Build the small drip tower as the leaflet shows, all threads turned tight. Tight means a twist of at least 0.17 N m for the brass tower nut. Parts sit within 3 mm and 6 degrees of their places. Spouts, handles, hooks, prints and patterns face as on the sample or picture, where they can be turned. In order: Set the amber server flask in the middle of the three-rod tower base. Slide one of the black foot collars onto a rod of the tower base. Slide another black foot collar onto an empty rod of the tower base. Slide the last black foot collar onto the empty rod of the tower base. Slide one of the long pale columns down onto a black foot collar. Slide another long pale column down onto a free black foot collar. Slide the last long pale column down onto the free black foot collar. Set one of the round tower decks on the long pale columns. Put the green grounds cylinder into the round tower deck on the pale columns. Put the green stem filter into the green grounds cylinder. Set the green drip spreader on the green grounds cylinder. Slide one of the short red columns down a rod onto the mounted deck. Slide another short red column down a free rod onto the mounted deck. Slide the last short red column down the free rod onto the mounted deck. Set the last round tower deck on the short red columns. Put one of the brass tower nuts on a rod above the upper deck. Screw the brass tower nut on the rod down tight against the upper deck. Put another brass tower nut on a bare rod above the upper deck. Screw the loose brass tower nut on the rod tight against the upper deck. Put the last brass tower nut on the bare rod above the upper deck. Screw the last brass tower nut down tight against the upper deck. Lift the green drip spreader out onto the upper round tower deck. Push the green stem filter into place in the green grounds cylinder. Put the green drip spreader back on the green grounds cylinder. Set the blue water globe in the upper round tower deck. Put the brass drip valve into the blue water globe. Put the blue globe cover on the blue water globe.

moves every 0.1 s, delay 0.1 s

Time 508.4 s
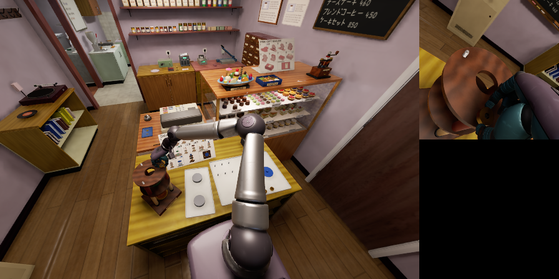C545 R436665364500600501404501474014t515526624i515567626m506544574r490540566l478539559e540581345

R502500498499493500500t500501500i501495499
R502500499500519499500t500505498i501491497m500500498r500501499l500500499
R501501498500543499500t501509497i502487496m500500497r500500497l501500497
R501501499500556500500t501511497m500500497
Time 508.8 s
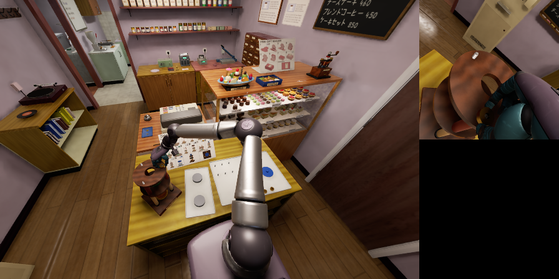C545 R436665364501600500405501469012t515527624i515565625m506544573r490540565l478539559e540588348

R502501499500558500500m500500497r500500497l501501497
R503500499500555501500m500500497r500500497l501501497
R503499500501548501500t503510498m500500497e431435435
R503499500501541501500m500500497r500500497l500500498
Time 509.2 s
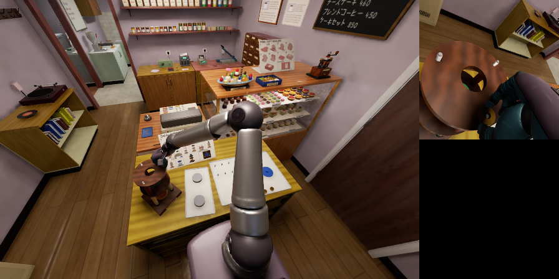C545 R436666364501600499408501539011t513528624i515565625m507544569r490540561l479540555e524557328

R503499500501536501500t504509498m500500497l500500498
R503499500500534500500m500500497r500501497l500500498e433478439
R503498500500534500500
R502498499500534500500t502509498i501488497m500500497l500501498e441495442
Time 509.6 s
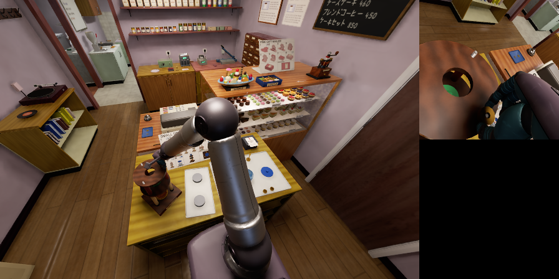C545 R436666365500600499431501572011t516528624i515566625m507544566r490541558l479540553e502548309

R502498499501535500500e446501446
R502498499501536500500t501509498m500501498r499501499
R502498499501541500500
R502499500501552500500e455517461
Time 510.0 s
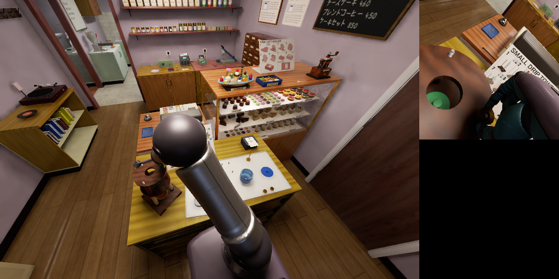C545 R436665365500600499460501592012t516529624i515566625m507545563r490541557l478541551e490548296

R502499500501562500500t500509498r500501499l500501500
R502499499501569500500
R502499499501571499500
R502499498500572499500
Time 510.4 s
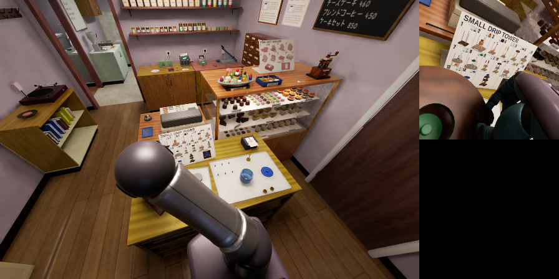C545 R436665365499600500539500592012t516527624i515564625m507545563r490542556l478542551e472558285

R502499498500572499500
R502499498499571500500
R502499498499564500500t500507499i501494499
R502499498499548500500t500501500i500499500
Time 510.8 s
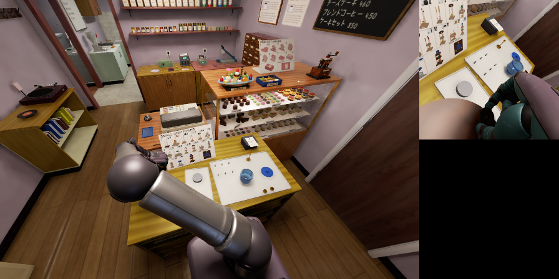C545 R437665365500600501591500542012t515527624i515564625m507545563r490542556l478542551e463569289

R502499498499530499500t500498500i500501500
Rt501496500i500503500
R502499498500505500500t501496500i500504500
hold
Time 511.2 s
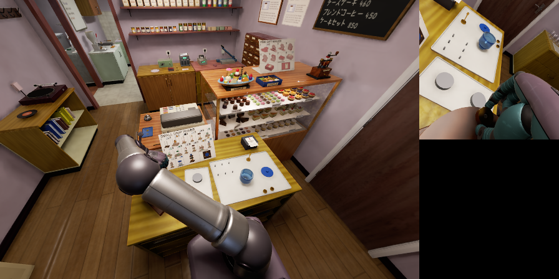C545 R437665365501600500600499508016t516525624i515567625m507545563r490542556l478542551e460578296

Rt500498500m500499504r500500503l501498502
Rt499499500i500502500m500498507r500499504l501498503
Rm500498508r500497504l501498506
R502499500500496500500m500500506r500499505l500499505
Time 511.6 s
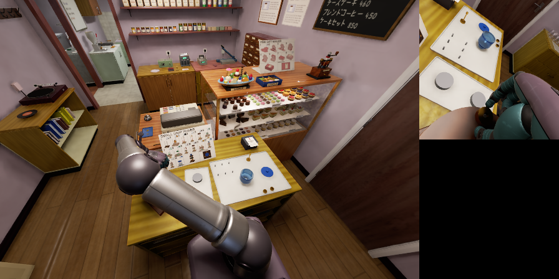C545 R437665365500600500600500508020t515522624i515570625m507543568r490542559l479540553e460578297

R502498500500489500500m500500502l500499503
R501498500500471500500m500500502r500500504l500500502
R501498499500452500500m500500502r500500502l500500502e513468474
R501498499500437500500r500500502
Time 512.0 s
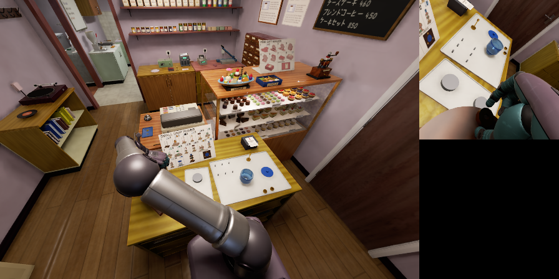C545 R437665365500600500597500526020t515522625i515571625m507543572r490540564l478539558e461575294

R502498499500430500500
R502498499500428500500r500500501l501500501
R501499499500428500500
R500499498500428500500
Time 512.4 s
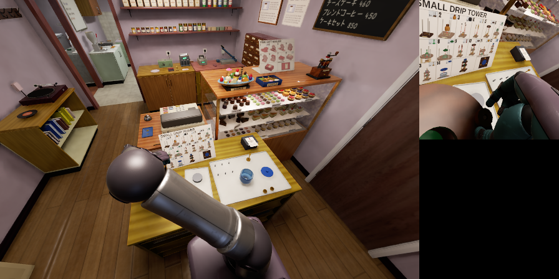C545 R437665366500600499549500587020t515522625i515571625m507543574r490540566l479539559e469561286

R501499498501429501500
R501499498501438501500
R502499499500449501500
R501499499500458501500
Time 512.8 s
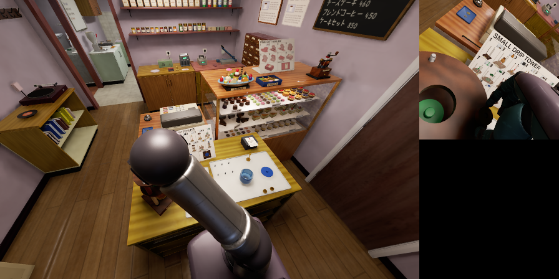C545 R436665365501600500473501596020t515522625i515571625m507543574r490540566l479539560e482551289

R501499500500463501500
R501499499500465501500e553498551
R502498499500467501500
R502498500500468501500e563512558
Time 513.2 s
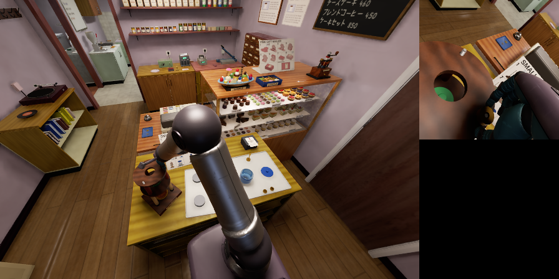C545 R436666365501600500435501576020t515522625i515571625m507543574r490540566l479539560e497547303

R502498500500468501500
R501498500499466501500e568531561
R501498500499459501500
R500497500499453501500t500502500i500499500e572565567
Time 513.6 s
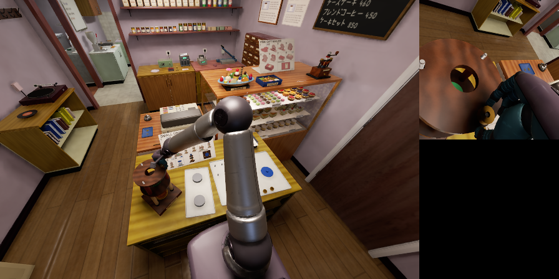C545 R436666365502600500411501545020t515522625i515571625m507543574r490540566l479539560e518553322

R501497501499445502500t500506500i500495500
R502497501499438502500
R502499501499443502500t500505500i500495500
R502500500499457501500t500505500i500495500
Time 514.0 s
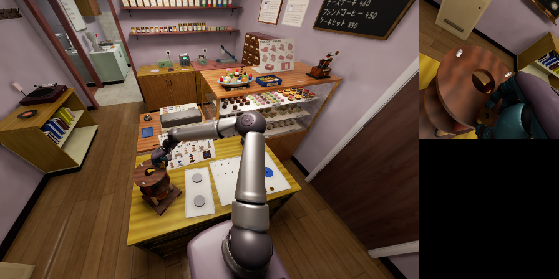C545 R435665365501600501401501483014t515527625i515567626m507543574r490540566l479539560e539577343

R502501498499482500500t500501500i500498500
R501501497499507500500t500504498i501493498r500500499l500500499
R501501498500532500500t501509497i502489497m500500497r500500497l500500497
R501501498500551499500t501512497i502488497l501500497
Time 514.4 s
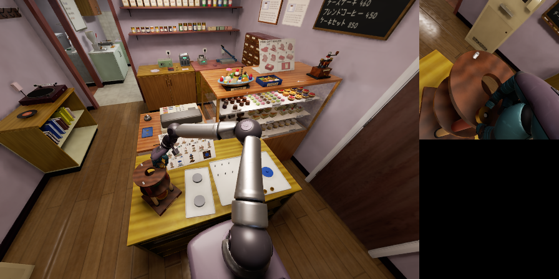C545 R436665365500600500404500471012t514527624i515566625m507543573r490540565l479539559e541586348

R502501498500558499500t502512497m500500497r500500497
R502501498500556500500m500500497r500500497l501501497
R502501499501550501500t503511498m500500497
R502500499501545501500t504511498m500500497r500500497e427444433
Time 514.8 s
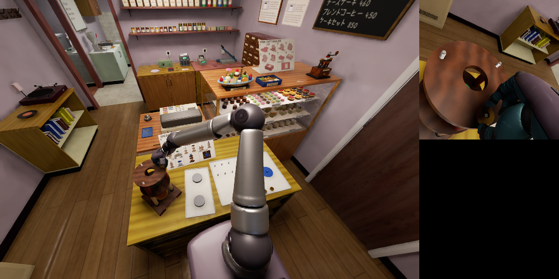C545 R436666365501600499404501526011t513529624i515566625m507543569r490540561l479540556e532566337

R502500500501540501500m500500497r500500497l500500498
R502499500500536500500
R501499500500534500500t504511497i501489497m500500497r500501497l500500498e432483438
R501499500500534500500
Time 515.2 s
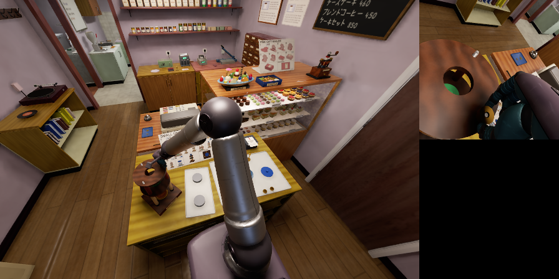C545 R436666365501600499425501566011t514529624i515566625m507543566r490540558l479540553e509550316

R501499499501537500500e439500441
R501499499501541500500m500501498r499501499l500501499
R501498499502544500500e451511451
R501498500502551500500
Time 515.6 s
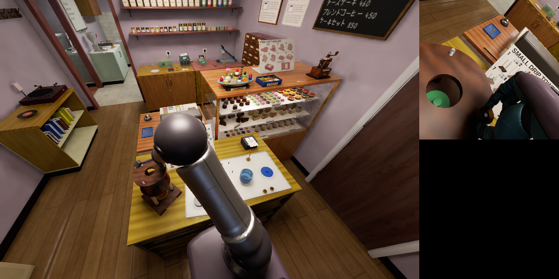C545 R436666365501600499459502591011t515528624i515566625m507544563r490542557l479541552e490548297

R501498500501560500500m500501499r500502499l500501499
R501499500501568500500
R501499500501571500500
R501499500501572500500
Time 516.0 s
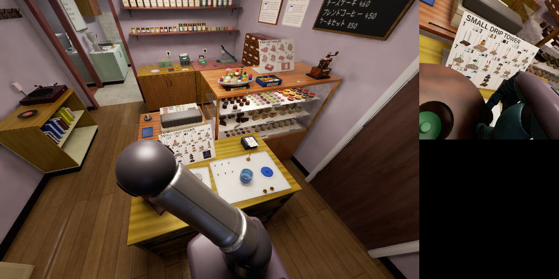C545 R437666365500600499527501596013t516527624i515565625m507545562r490543556l478542551e475555286

R501499500501572500500
R501499500500573500500
R501499500500572500500t502511498i501492498
R501499500500564500500t501505499i500496499
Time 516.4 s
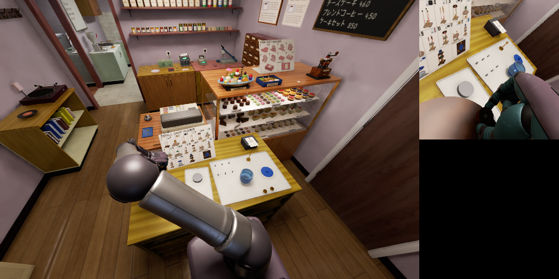C545 R437666365500600500589500545013t515527624i515565625m507545562r490543556l478542551e464568289

R501499500500551499500t500499500i500501500
R502499500500526500500t501497500i500502500
R502498499500499500500t501495500i500504500
R502497499500470500500
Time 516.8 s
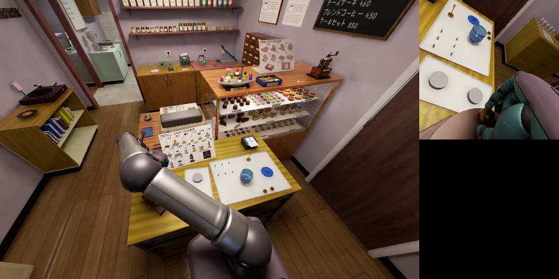C545 R437666365500600500600500496017t515524624i515567625m507545562r490543556l478542551e460580299

R501496498500448500500i500503500m500499502r500499502l500499501
R501497499500435500500i500502500m500498507r500498504l500498504
R501498499500430500500i500502500m499499509r500496505l500499503e524454468
R501498500501429500500m499500508r500498506l501499505
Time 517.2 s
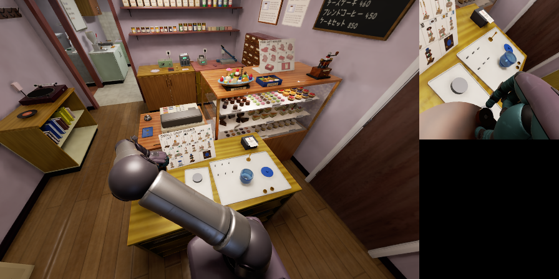C545 R437665365500600499581500558020t515522624i515571625m507543568r490541559l478540554e464568288

R501499499501428500500m500500505r500500504
R501499499501428501500m500500502r500500504
R500499498500428501500m500500502l500500502
R500499498500435501500r500500502
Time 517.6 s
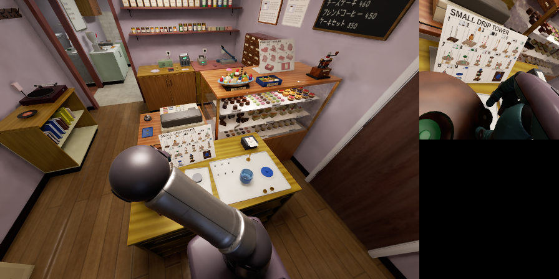C545 R437665366501600499522500598021t515522624i515572625m506543573r490540564l479540557e472557285

R501499499501444501500r500500502l500500502
R501499499501451501500r500500501
R501499499500456501500
R502498499500461501500e555494553
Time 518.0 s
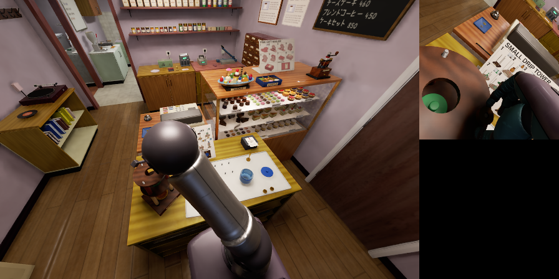C545 R436666365501600500452501588021t515522624i515572625m506543574r490540566l478540559e490548297

R502498500500465501500l501499501
R501497500500467501500e561509557
R501498500500467501500
R501498500500464501500e572529565
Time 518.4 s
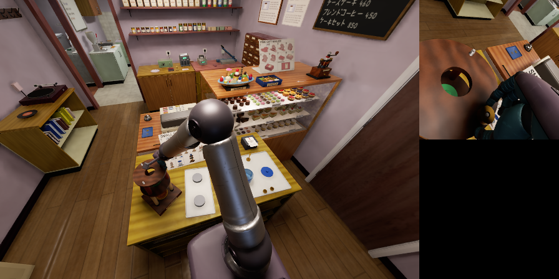C545 R436666365502600500424501565021t515522624i515572625m506543574r490540566l479539560e504548310

R501498500499461501500e575543566
R501497501499458502500
R501497501499451502500
R502497501499444502500
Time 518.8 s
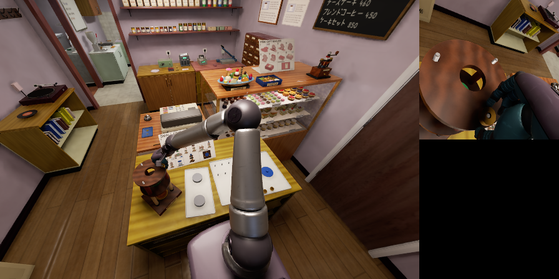C545 R436666364502600500403502525021t515522624i515572625m506543574r490540566l479539560e527560331

R502497502499443502500
R502499501499451501500
R502500500499466501500
R501501498499481500500
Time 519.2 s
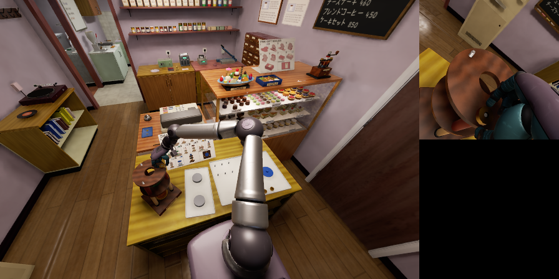C545 R436665364500600500408500460021t515522624i515572625m506543574r490540566l479539560e540589349

hold
R501499499500498500500
hold
hold
R500500499
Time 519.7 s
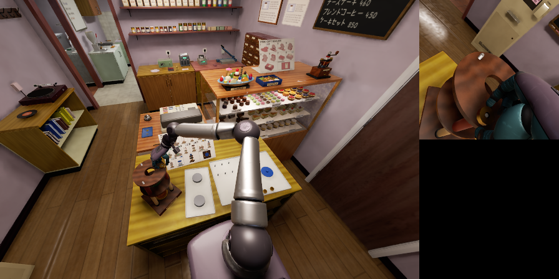C545 R436665365500600500411500454021t515522624i515572625m506543574r490540566l479539560e539591350

R499500499t500505500i500496500
hold
Ri500495500
Rt500504500i500495500
Rt500499500i500495500
